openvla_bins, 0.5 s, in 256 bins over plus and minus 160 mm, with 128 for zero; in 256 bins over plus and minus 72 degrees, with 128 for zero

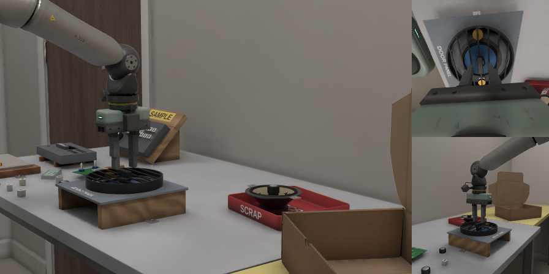R -180 57 1518, 1 99 16, 79 -10 60, 33. Camera 408, 0 -99 -16

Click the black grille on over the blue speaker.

128 69 119 128 128 128 188
